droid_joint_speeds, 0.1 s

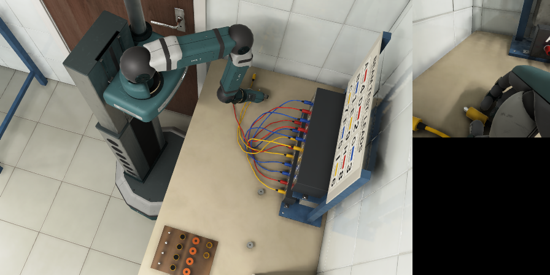R joints -47 87 104 -60 50, 364 376 825, -9 58 -81, 99 15 0, 10, tips 17 29 106, 18 65 108, 7 43 74. Torso joints 877. Base. Camera 575 -499 2420, -18 33 -93, 88 47 -1

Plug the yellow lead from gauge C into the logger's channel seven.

[0.01, 0.08, -0.09, 0.01, -0.01, 0.94, 0.000, 0.000, 0.000, -0.005, -0.022, 0.001, 0.000, 0.000, 0.000, 0.000, 0.000, 0.000, 0.00]
